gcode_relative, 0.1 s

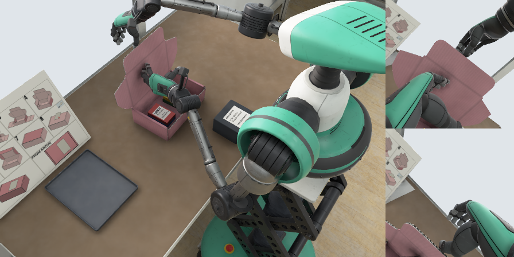R 662 66 288, -1 1 -100, 97 24 -1, 47, tips 15 16 125, 21 78 125, 4 78 126, -13 78 122, -28 80 110. L 546 21 207, 53 -80 -27, -83 -55 -1, 96, tips 15 12 123, 21 -104 125, 4 -106 126, -12 -107 122, -27 -101 104. Base. Camera -107 746 1164, 34 -49 -80, -80 -60 3

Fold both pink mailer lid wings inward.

T1 G91 G1 X-3.4 Y-0.9 Z0.0 A0.0 B0.0 C0.0 S46.3
